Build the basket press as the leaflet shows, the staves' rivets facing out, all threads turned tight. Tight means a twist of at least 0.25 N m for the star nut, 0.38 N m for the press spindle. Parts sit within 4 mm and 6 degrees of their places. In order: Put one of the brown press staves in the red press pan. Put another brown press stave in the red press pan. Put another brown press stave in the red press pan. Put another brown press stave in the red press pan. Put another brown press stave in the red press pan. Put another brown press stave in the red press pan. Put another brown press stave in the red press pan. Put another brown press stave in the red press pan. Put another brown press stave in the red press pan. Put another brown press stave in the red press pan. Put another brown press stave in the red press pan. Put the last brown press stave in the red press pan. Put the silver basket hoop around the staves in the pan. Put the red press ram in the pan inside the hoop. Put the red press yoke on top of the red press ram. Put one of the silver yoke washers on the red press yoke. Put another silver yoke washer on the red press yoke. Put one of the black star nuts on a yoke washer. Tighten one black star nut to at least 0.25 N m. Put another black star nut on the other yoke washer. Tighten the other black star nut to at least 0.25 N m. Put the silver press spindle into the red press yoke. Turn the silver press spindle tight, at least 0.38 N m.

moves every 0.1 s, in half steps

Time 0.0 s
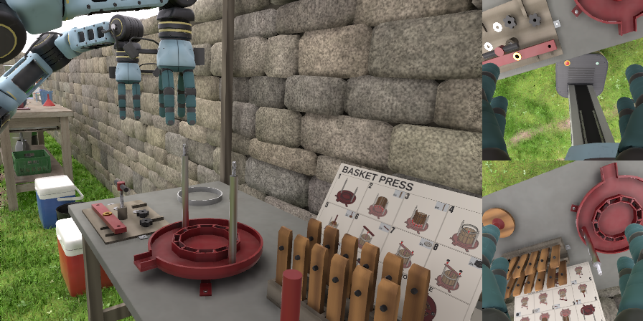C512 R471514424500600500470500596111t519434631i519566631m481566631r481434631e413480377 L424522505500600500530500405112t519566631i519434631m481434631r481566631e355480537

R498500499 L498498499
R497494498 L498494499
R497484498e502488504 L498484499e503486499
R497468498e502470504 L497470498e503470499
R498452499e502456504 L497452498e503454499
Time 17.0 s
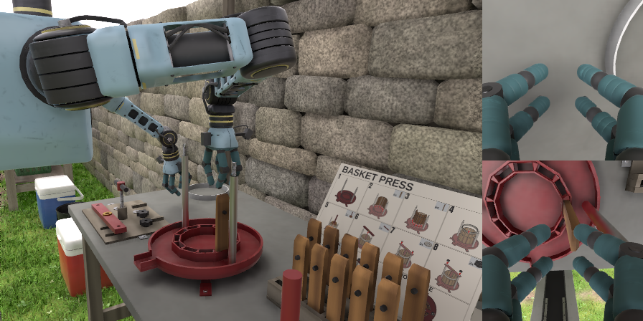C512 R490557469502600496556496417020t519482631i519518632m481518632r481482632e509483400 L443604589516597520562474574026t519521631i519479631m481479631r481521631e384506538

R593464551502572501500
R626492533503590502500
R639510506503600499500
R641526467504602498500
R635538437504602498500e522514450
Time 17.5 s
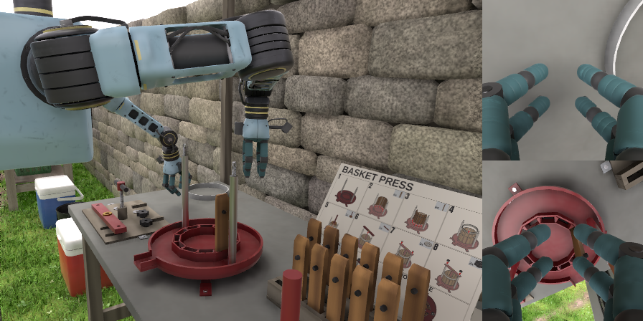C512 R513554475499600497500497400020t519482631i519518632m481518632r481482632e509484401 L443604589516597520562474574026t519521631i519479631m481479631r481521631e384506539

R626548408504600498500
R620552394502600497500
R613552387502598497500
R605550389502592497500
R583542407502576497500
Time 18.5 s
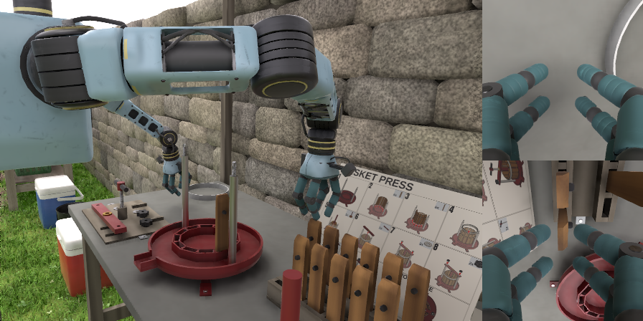C512 R546569446500600500418499442020t519482631i519518632m481518632r481482632e514490380 L443604589516597520562474574026t519521631i519479631m481479631r481521631e384506538

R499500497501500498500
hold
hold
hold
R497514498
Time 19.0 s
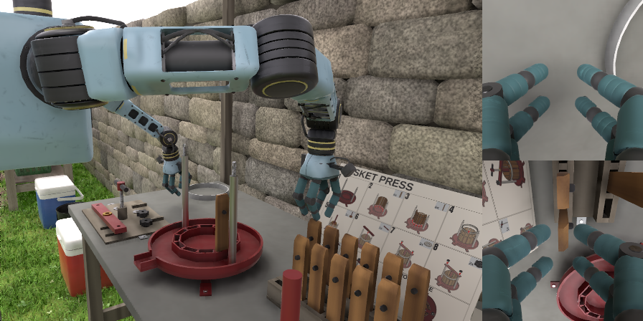C512 R546569446500600500418500442020t519482631i519518632m481518632r481482632e514490380 L443604589516597520562474574026t519521631i519479631m481479631r481521631e384506538

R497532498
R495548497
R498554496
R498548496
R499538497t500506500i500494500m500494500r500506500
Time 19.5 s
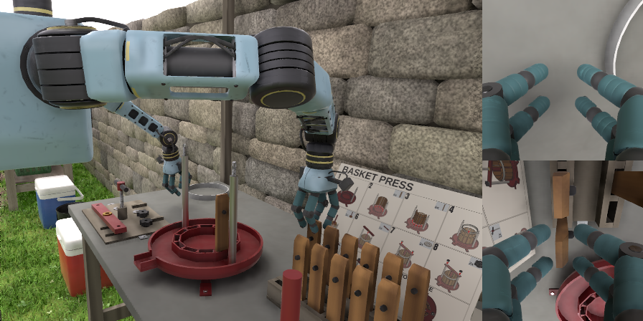C512 R545577446500600500418500442020t519482631i519518632m481518632r481482632e514494382 L443604589516597520562474574026t519521631i519479631m481479631r481521631e384506538

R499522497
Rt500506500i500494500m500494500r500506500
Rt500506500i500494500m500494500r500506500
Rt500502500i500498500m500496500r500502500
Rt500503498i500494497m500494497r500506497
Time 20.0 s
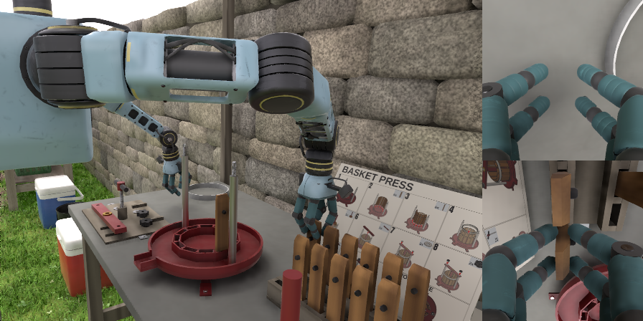C512 R545580446500600500418500442008t519488632i519513632m481512632r481488632e514495382 L443604589516597520562474574026t519521631i519479631m481479631r481521631e384506538

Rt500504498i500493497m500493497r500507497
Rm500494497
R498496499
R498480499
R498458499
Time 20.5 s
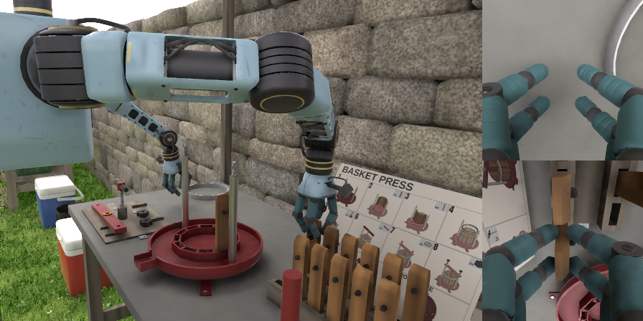C512 R546579446500600500418500442007t519488631i519512631m481512631r481488632e514495382 L443604589516597520562474574026t519521631i519479631m481479631r481521631e384506538

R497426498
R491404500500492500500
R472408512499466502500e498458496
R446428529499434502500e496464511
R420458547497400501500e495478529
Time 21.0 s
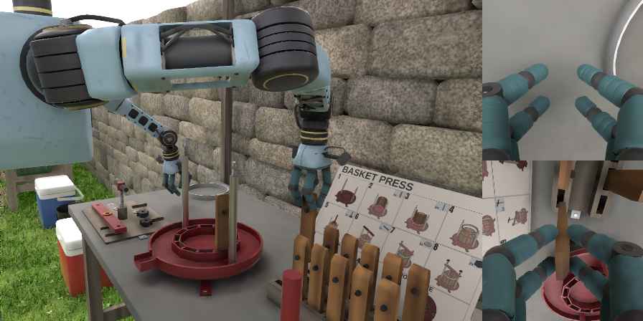C512 R540563449500600500433500426007t519488631i519512631m481512631r481488632e514487380 L443604588516597520562474574026t519521631i519479631m481479631r481521631e384506538

R400478558497376501500e493488540
R388490563497362501500e493498549
R383494564496356502500e489496560
R383496564496354502500e487502564
R383498564496354502500e483504566
